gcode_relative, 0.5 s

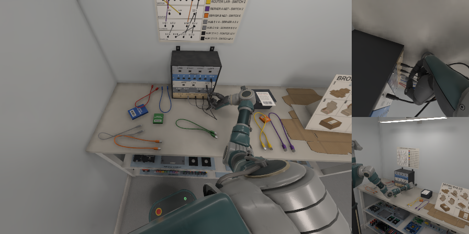R 557 -417 75, 76 65 10, 2 12 -99, 0, tips 18 35 106, 19 54 109, 7 45 62, -10 43 56, -22 42 51. Base. Camera 120 -32 634, 53 -21 -82, -37 -93 0

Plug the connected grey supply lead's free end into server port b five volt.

G91 G1 X3.8 Y3.4 Z1.8
